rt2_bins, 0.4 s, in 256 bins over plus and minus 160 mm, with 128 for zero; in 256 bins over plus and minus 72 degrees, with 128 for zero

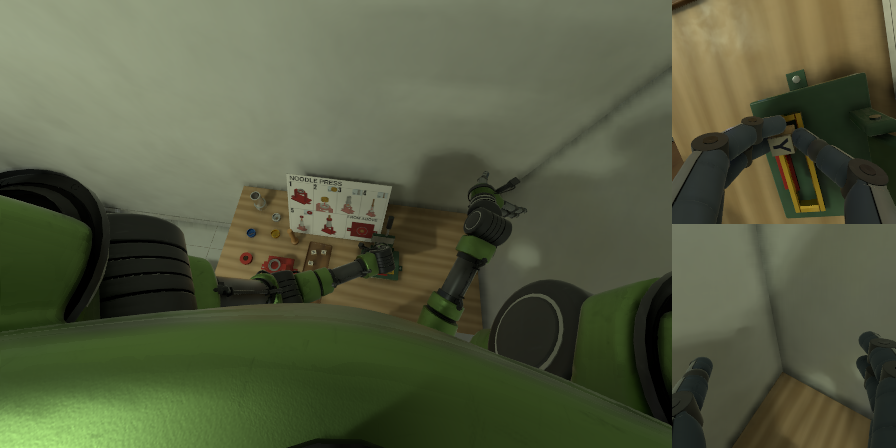R 510 -437 1189, 51 -72 -47, -82 -57 0, 126, tips 0 -75 146, 12 74 147, -12 74 147. L 319 -100 836, -14 17 -98, 92 -35 -19, 10, tips 0 15 145, 12 -7 144, -12 -17 147. Base. Head 9 68. Camera 88 7 1809, 37 6 -93, 15 -99 0

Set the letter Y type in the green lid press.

0 128 128 128 128 128 128 0 128 128 128 128 128 128 128 128 128 130 130 119 128 128 128 255 128 128 128 128 128 128 128 128 128 128 128 128 128 128
